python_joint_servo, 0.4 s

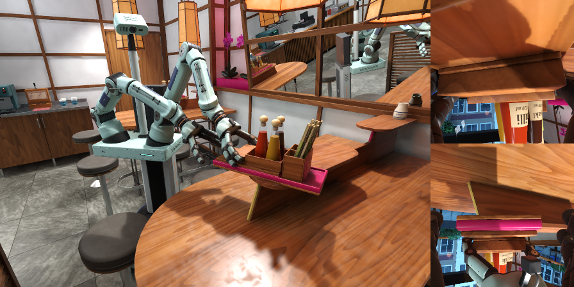R joints -60 71 10 64 -45 13 -63, 413 607 1119, 26 78 -57, -93 36 7, 152, tips 0 -92 177, 15 90 178, -15 90 178. L joints 55 7 11 115 -134 24 26, 477 763 1144, 46 66 -59, -82 57 0, 127, tips 0 76 178, 15 -80 178, -15 -68 181. Torso joints 577. Camera 1272 820 1483, -91 -22 -35, -22 97 -2
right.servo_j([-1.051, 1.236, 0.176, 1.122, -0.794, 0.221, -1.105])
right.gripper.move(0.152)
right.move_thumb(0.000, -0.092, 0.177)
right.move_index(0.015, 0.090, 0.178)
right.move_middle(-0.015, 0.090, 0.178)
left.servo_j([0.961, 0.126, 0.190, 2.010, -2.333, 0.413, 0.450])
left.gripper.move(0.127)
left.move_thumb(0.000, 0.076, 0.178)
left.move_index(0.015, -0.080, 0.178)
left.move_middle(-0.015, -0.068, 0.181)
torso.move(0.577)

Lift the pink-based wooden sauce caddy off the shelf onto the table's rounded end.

right.servo_j([-1.029, 1.305, 0.246, 0.994, -0.810, 0.306, -1.196])
left.servo_j([0.961, 0.117, 0.191, 2.014, -2.333, 0.410, 0.451])
left.gripper.move(0.126)
left.move_thumb(0.000, 0.077, 0.178)
left.move_index(0.015, -0.080, 0.179)
